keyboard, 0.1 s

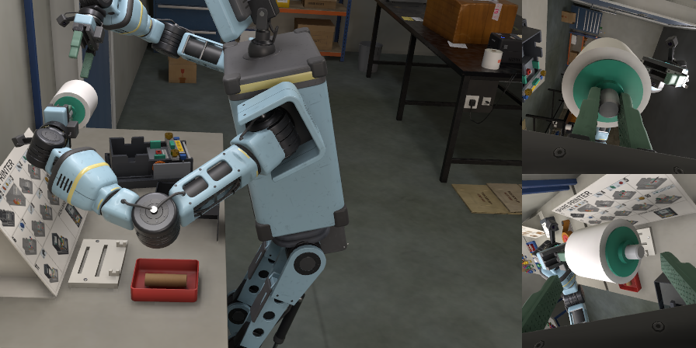R -457 510 1654, -9 74 -67, 2 67 74, 110. L -448 590 1483, -5 -1 100, 0 -100 -1, 21. Base. Camera 959, 3 44 90, 100 -7 0

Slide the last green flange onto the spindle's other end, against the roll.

R> d2 r1 s13 i6 l1 L> x21
